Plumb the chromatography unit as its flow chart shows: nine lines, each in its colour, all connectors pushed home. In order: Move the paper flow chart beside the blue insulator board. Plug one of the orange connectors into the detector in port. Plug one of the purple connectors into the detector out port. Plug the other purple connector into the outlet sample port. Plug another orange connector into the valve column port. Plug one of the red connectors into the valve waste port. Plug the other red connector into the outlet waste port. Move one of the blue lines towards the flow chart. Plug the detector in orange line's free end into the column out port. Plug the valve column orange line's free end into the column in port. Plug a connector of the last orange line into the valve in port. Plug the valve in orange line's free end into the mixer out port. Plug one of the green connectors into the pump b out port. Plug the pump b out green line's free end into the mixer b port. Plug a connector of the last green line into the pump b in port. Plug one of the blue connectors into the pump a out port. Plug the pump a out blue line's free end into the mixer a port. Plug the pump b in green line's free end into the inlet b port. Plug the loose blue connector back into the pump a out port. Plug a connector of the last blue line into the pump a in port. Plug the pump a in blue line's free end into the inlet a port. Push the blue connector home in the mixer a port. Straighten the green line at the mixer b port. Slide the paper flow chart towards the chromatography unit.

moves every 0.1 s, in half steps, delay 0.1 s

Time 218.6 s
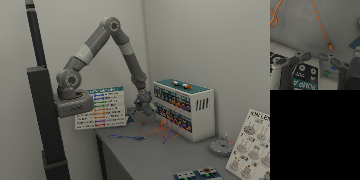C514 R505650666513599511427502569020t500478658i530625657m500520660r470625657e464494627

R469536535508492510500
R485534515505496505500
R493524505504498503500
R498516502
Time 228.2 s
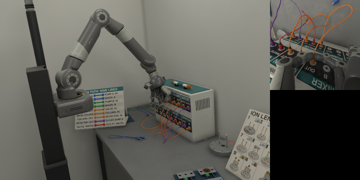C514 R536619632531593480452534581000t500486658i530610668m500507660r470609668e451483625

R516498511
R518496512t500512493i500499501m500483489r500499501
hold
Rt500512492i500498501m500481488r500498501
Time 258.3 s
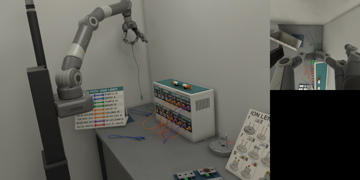C514 R492528736509599514592487536000t500485657i530603673m500507660r470603672e428487651

R518490446499478494500i500501499r500500499e483464462
R522498439495478495500i500503498r500503498
R521498433492478498500i500505497r500505497
R521498425492478500500i500505497r500506497
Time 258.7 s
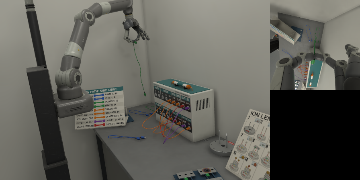C514 R496526724510599514584484552000t500485657i530604671m500507660r470604671e426480642

R520500414489476502500i500505497r500505497
R520506408487476502500i500504498r500504498
R520512408487478504500i500504498r500503498
R517516412489478506500
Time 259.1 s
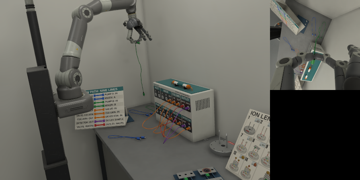C514 R501527704507599508573489568000t500485657i530610668m500507660r470610668e425474633

R517518414491478506500
R513528419491476506500
R510538429491476504500
R507542440493478503500
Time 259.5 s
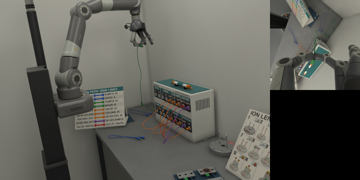C514 R504533685502600502560497580000t500485657i530612667m500507660r470611667e425470625

R504542446495478503500
R503542454498478502500
R503540462500476500500
R502532470500476500500
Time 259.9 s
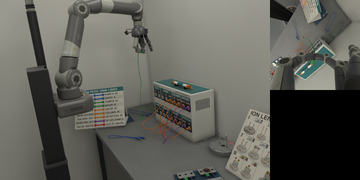C514 R505542674500600500545500590000t500485657i530612667m500507660r470611667e424468619

R500526478500478500500
R500522488500478500500
R501520494500480500500
R502520498498486500500
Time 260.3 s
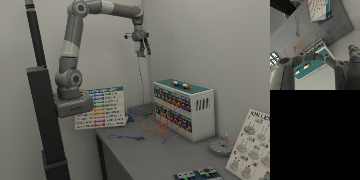C514 R505548670500600500528500596000t500485657i530612667m500507660r470611667e423467616

R502516502498488500500
R500512502500492500500i500499500
R500512500500496500500i500497502r500497502
R500512500500498500500i500495503r500494504
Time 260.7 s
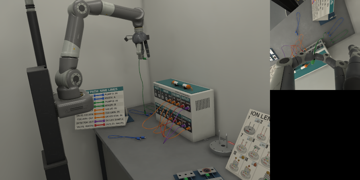C514 R505552670500600500520500598000t500485657i530611668m500507660r470611667e424468617

R500514502i500494504r500493504
R500514500i500494503r500494503
R500512500
R500512500i500497502r500498501
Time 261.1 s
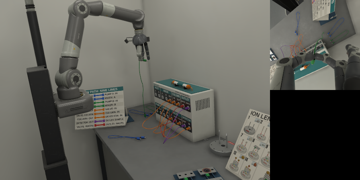C514 R505555670500600500520500598000t500485657i530604672m500507660r470603672e424468617

R498512500
R498508500
hold
hold
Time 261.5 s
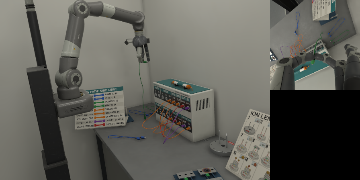C514 R505557670500600500520501598000t500485657i530602673m500507660r470602672e424468617

hold
hold
hold
hold
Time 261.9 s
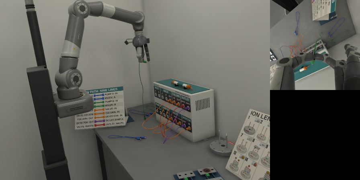C514 R505557670500600500520500598000t500485657i530602673m500507660r470602672e424468617

hold
hold
hold
hold
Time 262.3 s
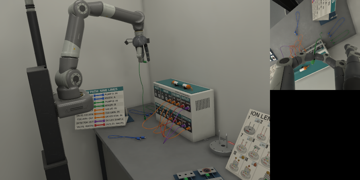C514 R505557670500600500520500598000t500485657i530602673m500507660r470602672e424468617

hold
R491500496
R475502493500498500500
R451506489498496500500
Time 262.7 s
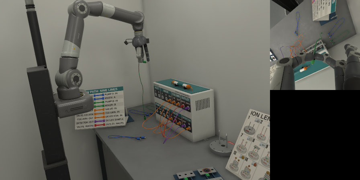C514 R504557670500600500519500598000t500485657i530602673m500507660r470602672e424468617

R430512483496492499500
R413524473490482500500
R402540467484470499500i500500499
R411562465476454497500i500502498r500502499
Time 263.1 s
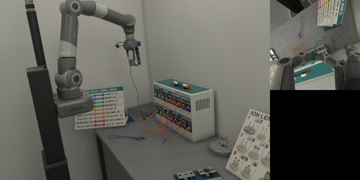C514 R487562665501600494509506599000t500485657i530602673m500507660r470602672e416464609

R429582464471444494500i500504497r500504498
R462600466471444492500i500506497r500505497
R492612470475450491500i500505497r500505497
R521614476481460490500i500505497r500505497e523514561
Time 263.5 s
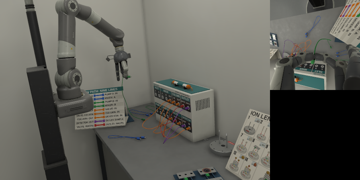C514 R475581657512596476470526592000t500485657i530607670m500507660r470606670e411463607

R543612480487474491500r500504498e532522575
R558606483495486495500i500503498
R572600483498492498500r500502499
R582594487
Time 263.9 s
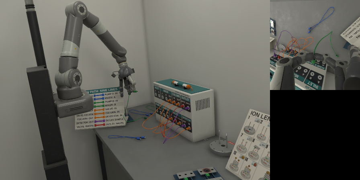C514 R485606652521593471456536582000t500485657i530611667m500507660r470611667e419469623

R583594493504502501500
R579596501504504499500
R577598502502504498500
R576598498
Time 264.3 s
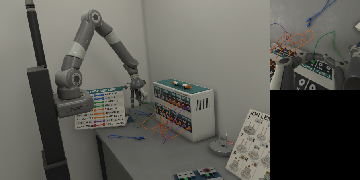C514 R502627651520593471456535583000t500485657i530611667m500507660r470612667e436481639

R575596490504502499500
R572580473
R569560460
R559540458
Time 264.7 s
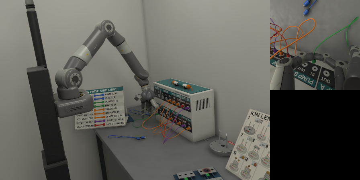C514 R518647647519594471457535583000t500485657i530611667m500507660r470612667e453498647

R546526462t500504498i500499501m500494496r500498501
R532512471i500497502m500493496r500496502
R518504483t500505498i500495504m500492496r500495503
R508502491t500504498i500492505m500494496r500492505
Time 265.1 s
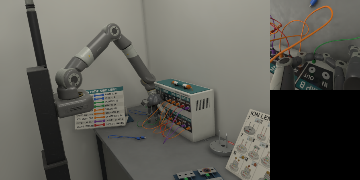C514 R526652640520594472457534584000t500486657i530610668m500507660r470609669e462504644

Rt500503499i500492505m500495497r500493504
Ri500495503r500493504
Ri500496502r500495503
R500498500
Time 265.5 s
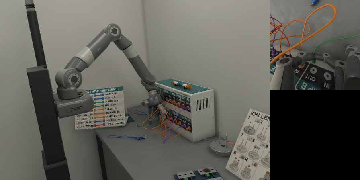C514 R527652640520594472457534584000t500486658i530602673m500507660r470601673e462504643

hold
R500498500500500498500i500498501
R500496502503498494500
R499492504506496491500
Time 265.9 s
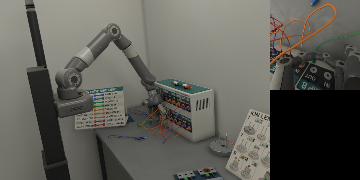C514 R527652640521594472457534584000t500486658i530599674m500507660r470598675e462504644

R497490504507494487500
R498490502507494487500
R497492504504496491500t500504498i500499500m500494497r500499500
R500496502503498494500
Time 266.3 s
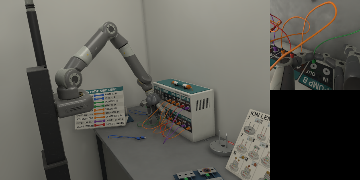C514 R527650641530593478457534584000t500486658i530599675m500507660r470598675e457501646

hold
hold
hold
hold
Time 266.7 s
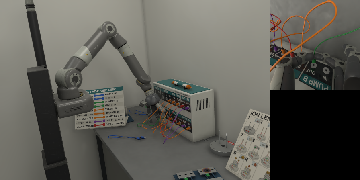C514 R527650641532592479457534584000t500486658i530597675m500507660r470597675e455500647

R504498503
R507496503
R507498503
R508502502
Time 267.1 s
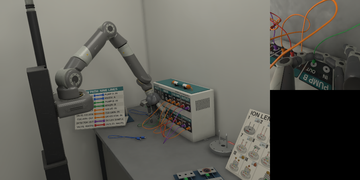C514 R528649641532592479457534584000t500486658i530598675m500507660r470597675e456500647

R508504502
R508504502
R508502502
R506500501
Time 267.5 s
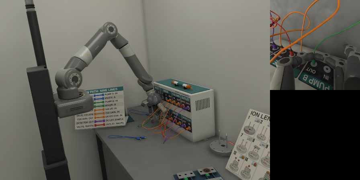C514 R529650642532592479457534584000t500486658i530598675m500507660r470597675e457501647

R506500503500498500500i500502499m500495497r500502499
R503500505500496500500i500505498r500505498
R503498505500496500500i500507497r500507497
R503498505500496502500i500507496r500507496
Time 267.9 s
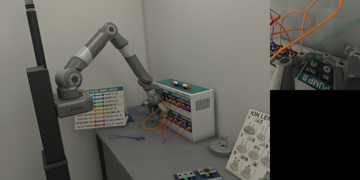C514 R530650642532592479456534583000t500486658i530601673m500507660r470601674e457502647

Ri500505497m500494497r500505497
Ri500503498m500493496
Rt500505498i500501500m500492496r500501499
Rt500505497i500498501m500492495r500499501
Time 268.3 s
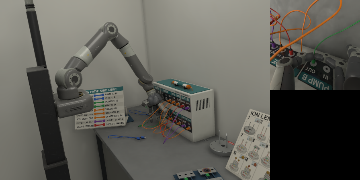C514 R530650642531593479454534582000t500486658i530607670m500507660r470607670e458502646

Rt500506497i500498501m500491495
R505500505500498500500i500502499m500490494r500502499
R507500507t500507496i500505497r500504497
R511500508500496500500i500505497m500489493r500505497
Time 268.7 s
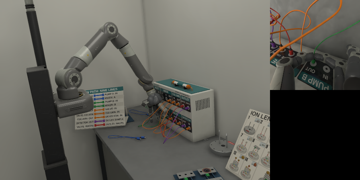C514 R530650642531593479454534582000t500486658i530607670m500507660r470607670e458502646

R517498509500494500500t500508496m500488493
R519498510t500506497i500502498m500490495r500502498
R522498512500496500500t500504498i500503498m500494497r500502498
R524498515i500504497m500495497r500504497
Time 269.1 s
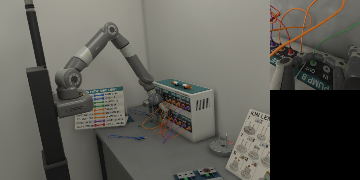C514 R531650642531593479452534581000t500486658i530611668m500507660r470611668e459502645

R522498514i500504497m500494496
R521496516
Rt500505497m500492496
Rt500506497m500491495
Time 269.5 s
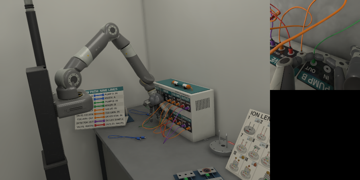C514 R532651642531593479452534581000t500485658i530615665m500507660r470615665e460503645

hold
Rt500507496i500499501m500489494r500499501
R521496518
Rt500508496i500498502m500488493r500498501
R521496520
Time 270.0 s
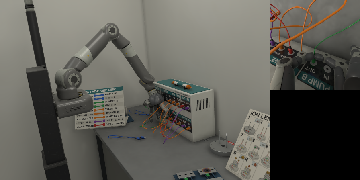C514 R532651642531593479452534581000t500486658i530614665m500507660r470614666e460503645

R520496522t500509495i500498501m500486492r500498501
R520496524
R522496525i500498501m500485491r500498501
Rt500510494
Rt500511494i500498501m500484490r500498501
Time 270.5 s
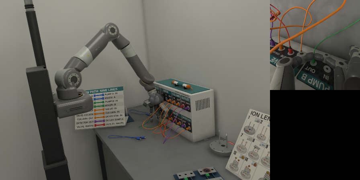C514 R531651643531593479452534581000t500485659i530612667m500507660r470612667e460503645

hold
Rt500512493i500498501m500482489r500499501
hold
Rt500513492i500498501m500481487r500498502
hold
R522494525t500514491i500498502m500480486r500497502
R521494528
